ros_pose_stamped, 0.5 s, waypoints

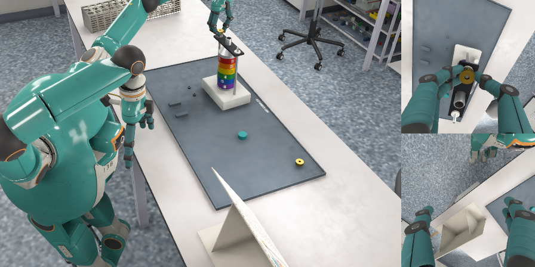R 319 -192 367, 0 0 -100, 1 100 0, 126, tips 0 -75 146, 12 74 147, -12 74 147. L 397 608 279, 0 0 -100, 65 76 0, 17, tips 0 17 144, 12 -16 146, -12 -17 146. Base. Camera 630 -973 1108, -14 74 -65, 98 20 1
right_pose: {position: {x: 0.3191, y: -0.1918, z: 0.3668}, orientation: {x: 0.003, y: 1.000, z: 0.000, w: 0.002}}
right_gripper: {position: 0.1261}
right_thumb: {thumb_x: 0.0000, thumb_y: -0.0749, thumb_z: 0.1456}
right_index: {index_x: 0.0115, index_y: 0.0736, index_z: 0.1467}
right_middle: {middle_x: -0.0115, middle_y: 0.0736, middle_z: 0.1467}
left_pose: {position: {x: 0.3975, y: 0.6076, z: 0.2791}, orientation: {x: 0.348, y: 0.938, z: 0.000, w: 0.000}}
left_gripper: {position: 0.0172}
left_thumb: {thumb_x: 0.0000, thumb_y: 0.0175, thumb_z: 0.1444}
left_index: {index_x: 0.0115, index_y: -0.0163, index_z: 0.1459}
left_middle: {middle_x: -0.0115, middle_y: -0.0174, middle_z: 0.1461}
base: {forward: 0.0000, left: 0.0000, turn_left: 0.000}

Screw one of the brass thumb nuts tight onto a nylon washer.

right_pose: {position: {x: 0.3192, y: -0.1914, z: 0.3668}, orientation: {x: 0.003, y: 1.000, z: 0.000, w: 0.002}}
left_pose: {position: {x: 0.3985, y: 0.6070, z: 0.2789}, orientation: {x: 0.803, y: 0.596, z: 0.004, w: -0.001}}
left_gripper: {position: 0.0022}
left_thumb: {thumb_x: 0.0000, thumb_y: -0.0047, thumb_z: 0.1336}
left_index: {index_x: 0.0115, index_y: 0.0047, index_z: 0.1369}
left_middle: {middle_x: -0.0115, middle_y: -0.0016, middle_z: 0.1402}
base: {forward: 0.0000, left: -0.0001, turn_left: 0.000}
